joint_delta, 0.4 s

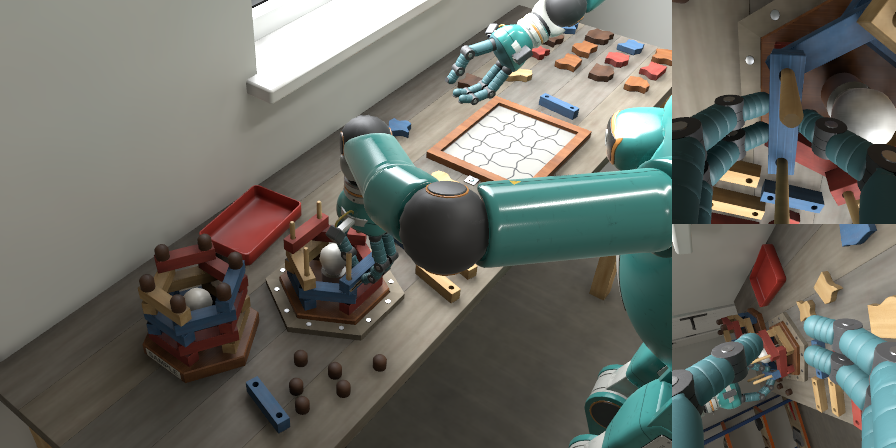R joints 94 88 -103 124 34 -5 -123, 489 -165 197, 56 66 -51, -33 -39 -86, 28, tips 0 -23 146, 12 22 147, -12 22 147. L joints 88 66 -85 100 -88 74 43, 474 242 89, 0 1 -100, 98 -17 0, 15, tips 0 16 145, 12 -16 146, -12 -16 146. Torso joints 477. Base. Camera 81 1032 924, 37 -67 -65, -88 -48 0

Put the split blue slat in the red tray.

Rt500500500i500500500m500500500 L518511511507517522498485t500479491i500517492m500518492 B500500500
